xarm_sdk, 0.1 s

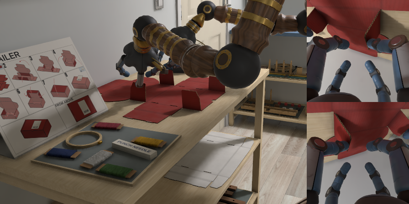R 694 -115 107, 51 49 -71, 41 59 70, 61, tips 0 -41 179, 39 0 179, 0 39 179, -39 0 179. L 698 79 106, 49 -51 -71, -39 60 -70, 62, tips 0 42 179, 39 0 179, 0 -39 179, -39 0 179. Base. Camera -83 1254 485, 49 -81 -33, -86 -51 -5
right.set_servo_cartesian([694.1, -114.5, 106.6, 135.7, 5.6, 139.7])
right.set_gripper_position(265)
right.move_thumb(0.0, -41.3, 179.1)
right.move_index(39.4, 0.0, 179.0)
right.move_middle(0.0, 39.3, 179.0)
right.move_ring(-39.5, 0.0, 179.0)
left.set_servo_cartesian([697.8, 78.9, 106.4, -135.3, 5.5, -141.8])
left.set_gripper_position(269)
left.move_thumb(0.0, 42.0, 179.4)
left.move_index(39.5, 0.0, 178.6)
left.move_middle(0.0, -39.4, 178.6)
left.move_ring(-39.5, 0.0, 178.6)
base.move(0.0, 0.0, 0.0)

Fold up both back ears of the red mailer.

right.set_servo_cartesian([694.9, -94.7, 97.7, 135.5, 5.7, 139.5])
right.set_gripper_position(272)
right.move_thumb(0.0, -42.9, 179.5)
right.move_index(39.6, 0.0, 179.1)
right.move_middle(0.0, 39.6, 179.1)
right.move_ring(-39.6, 0.0, 179.1)
left.set_servo_cartesian([697.5, 58.3, 97.6, -135.1, 5.5, -141.7])
left.set_gripper_position(275)
left.move_thumb(0.0, 42.8, 179.6)
left.move_index(39.7, 0.0, 178.7)
left.move_middle(0.0, -39.6, 178.7)
left.move_ring(-39.6, 0.0, 178.7)
base.move(0.1, -0.1, 0.0)
